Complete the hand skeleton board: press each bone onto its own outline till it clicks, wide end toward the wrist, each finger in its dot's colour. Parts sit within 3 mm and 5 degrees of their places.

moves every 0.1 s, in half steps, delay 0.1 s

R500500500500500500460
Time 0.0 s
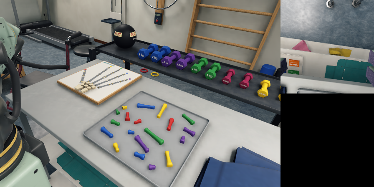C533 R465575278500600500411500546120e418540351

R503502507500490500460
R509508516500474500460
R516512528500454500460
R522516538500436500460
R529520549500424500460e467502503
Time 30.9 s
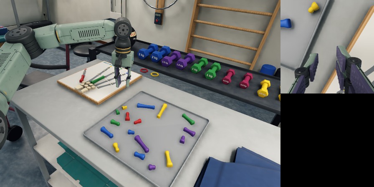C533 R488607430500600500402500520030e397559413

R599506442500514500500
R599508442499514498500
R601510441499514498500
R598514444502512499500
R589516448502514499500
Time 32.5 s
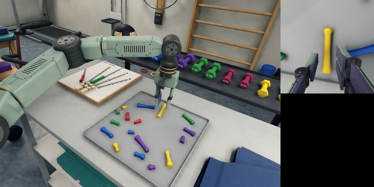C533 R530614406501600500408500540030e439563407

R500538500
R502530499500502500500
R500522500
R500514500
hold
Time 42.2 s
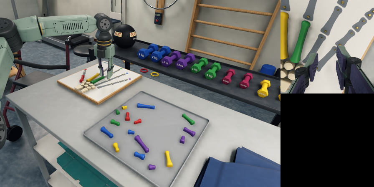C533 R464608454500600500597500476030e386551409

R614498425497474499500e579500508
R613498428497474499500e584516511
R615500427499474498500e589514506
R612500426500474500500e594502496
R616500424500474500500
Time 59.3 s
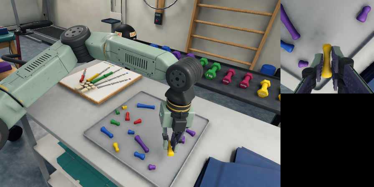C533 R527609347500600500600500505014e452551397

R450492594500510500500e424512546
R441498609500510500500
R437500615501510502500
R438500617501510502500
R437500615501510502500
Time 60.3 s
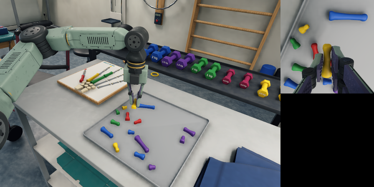C533 R498607401501600499599499488014e409558413

R438500612503510501500
R439500614502510499500
R437500615502510499500
R437500615501510502500
R439500614501510502500
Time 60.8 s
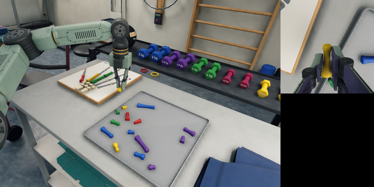C533 R481607431501600499598499479014e394561413

R438500617503510501500
R441502613502510499500
R439500614502510499500
R439500614502510499500
R438500612503510501500
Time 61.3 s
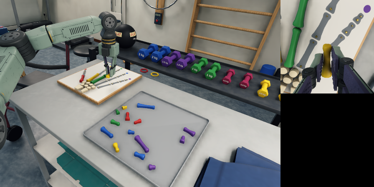C533 R465607460500600499595499470014e390563413

R446502600503510501500
R453508591503510501500
R468520565503508501500
R481530543503506501500
R493528520
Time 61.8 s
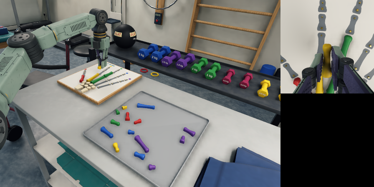C533 R451609484500600499593499462014e397565414

R500516506502502499500
R503504501502502499500
hold
R502500499
hold
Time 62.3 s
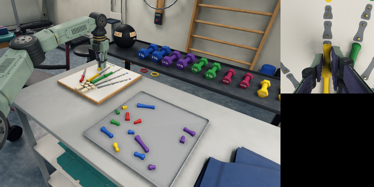C533 R450613487500600500592500460014e398566415

R500502500
R500508500
R499516498
R499520498
R500518500
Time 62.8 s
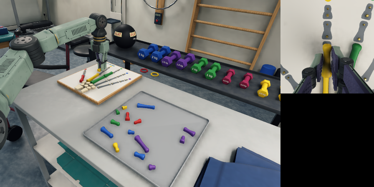C533 R450614487500600500592500460014e397567415

R500514500
R500512500
R500510500
R500506500
R500504500
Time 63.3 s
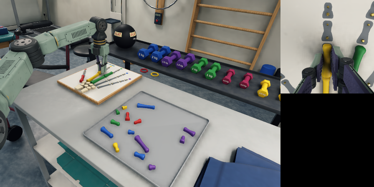C533 R450618487500600500592500460014e396569415

hold
R500502500
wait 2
R500512500
R500520500
R500526500
R500530500
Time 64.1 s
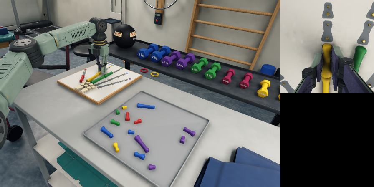C533 R450619487500600500592500460014e396570415

R500530500
R500528500
R500518500
R502508499
R502506499
hold
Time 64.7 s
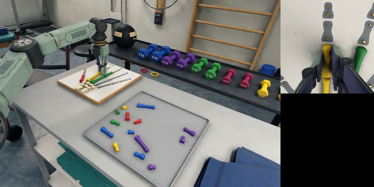C533 R450619487500600500592500460014e396570415

hold
R500500500
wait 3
R500500500500500500510
R500500500500500500506
hold
hold
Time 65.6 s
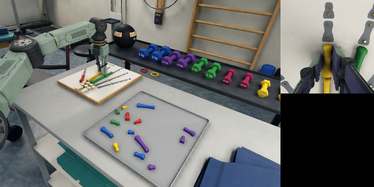C533 R450619487500600500592500460019e396569415

hold
R502496499
R502486499
R500472500
R503464492500498500510
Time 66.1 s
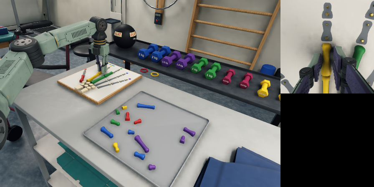C533 R450617487500600500592500460020e396569415

R513466473500496500500
R524472449501492502500
R535474423500488500500
R542480407500486500500
R545486399498484501500
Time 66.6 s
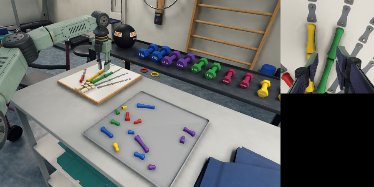C533 R456609475500600501594500466030e392564414

R548490396497484499500
R548494396497484499500
R547496398497482499500
R547498398498482501500
R547500398498484501500
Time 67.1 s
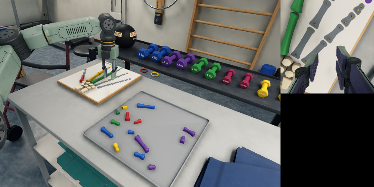C533 R468607448500600501598500480030e386561412

R548500396497484499500
R548502396497484499500e520496502
R548506400497484499500
R549508398498484501500
R548510400500484500500
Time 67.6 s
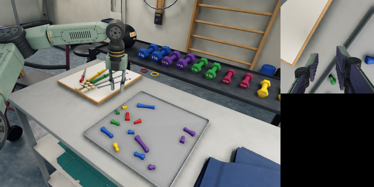C533 R480608422500600500600500495030e390559412

R544514402499484498500
R540516412497484499500
R534518425497486499500
R527520445498488501500
R516518465500490500500
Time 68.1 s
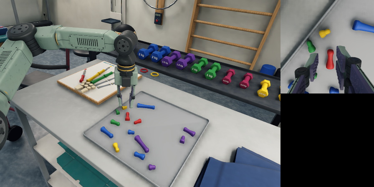C533 R491612399500600500600500508030e401556412

R508514482
R503510492499498498500
hold
hold
hold
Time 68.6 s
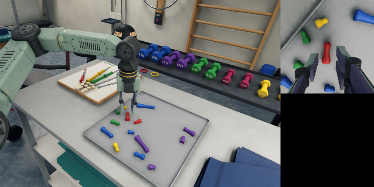C533 R492614396500600500599500512030e403556413

R498514501
R499530503
R498536501
R500532500e502522506
R500522500
R500514500
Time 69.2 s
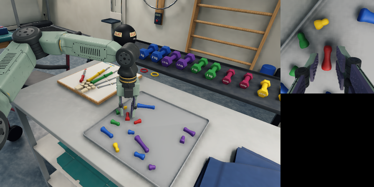C533 R492621396500600500599500512030e403559414

hold
hold
R500500500500500500470
hold
hold
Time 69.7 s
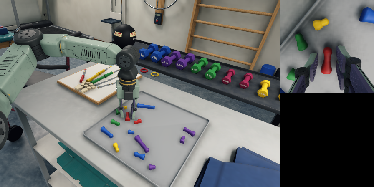C533 R492622396500600500599500512028e403561414

hold
hold
hold
R500498500
R500488500
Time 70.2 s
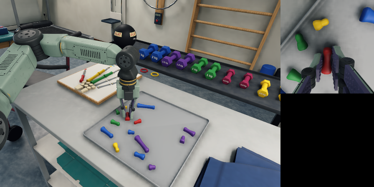C533 R492623396500600500599500512015e403561414

R500476500
R500464500
R500460500
R500464500
R500474500
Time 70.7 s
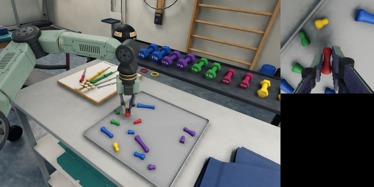C533 R492616396500600500599500512015e403557413

hold
hold
R500500500
hold
R499498503
R492492512
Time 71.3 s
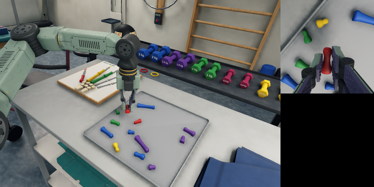C533 R492612396500600500599500512015e403556412

R480484525
R466482542
R453484558
R444486573500498500500
R437490582
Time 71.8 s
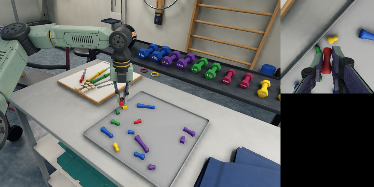C533 R484609406501600500599499512015e396555412

R432492587501498502500e439512493
R430494587e443516493
R431496589501498502500
R431496589
R433498588500498500500
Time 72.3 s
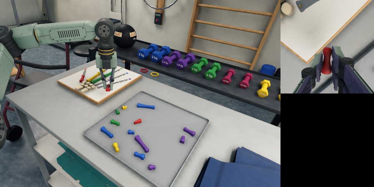C533 R467607428500600500599500514015e380558410

R432500587
R430502587
R432502587503498501500
R433504588
R433506588
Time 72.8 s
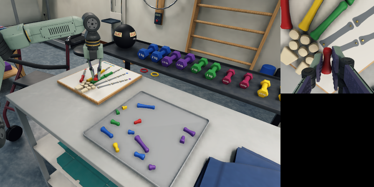C533 R449607451500600499599500515015e371561407

R434508586500498500500
R434510586
R439512577503498501500
R448514567
R459516554503498501500
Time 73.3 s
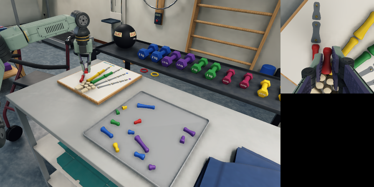C533 R432610472500600499599500517015e370563408

R474516537
R487512521
R494508511
hold
R500502500
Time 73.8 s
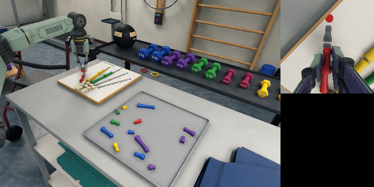C533 R426613479500600500598500517015e372565409

hold
hold
R500508500
R499516498
R499520498
R500518500
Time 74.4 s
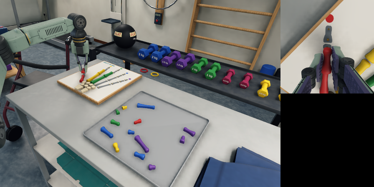C533 R426614479500600500598500518015e371566409

R500514500
R500512500
R500508500
R500506500
R500504500
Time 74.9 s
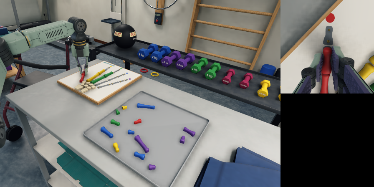C533 R426618479500600500598500518015e371567409

R500504500
hold
R500502500
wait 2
R500510500
R500518500
R500526500
